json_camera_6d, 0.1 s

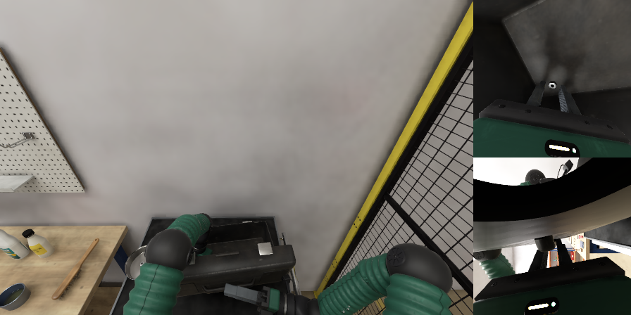R -24 403 581, -97 -17 14, -3 70 71, 22. L -179 489 792, -19 94 30, 92 27 -27, 34. Base. Camera 874, 0 -83 -56
{"right": {"position": [-0.024, 0.403, 0.581], "rotation": [0.221, -0.689, 0.690, -0.026, 0.704, 0.710], "gripper": 0.022}, "left": {"position": [-0.179, 0.489, 0.792], "rotation": [0.336, -0.222, 0.916, 0.922, 0.274, -0.272], "gripper": 0.034}, "base": [0.000, 0.000, 0.000]}

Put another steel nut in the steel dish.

{"right": {"position": [-0.024, 0.403, 0.581], "rotation": [0.218, -0.683, 0.697, -0.032, 0.709, 0.705], "gripper": 0.000}, "left": {"position": [-0.178, 0.490, 0.793], "rotation": [0.338, -0.225, 0.914, 0.922, 0.275, -0.274], "gripper": 0.034}, "base": [0.000, 0.000, 0.000]}
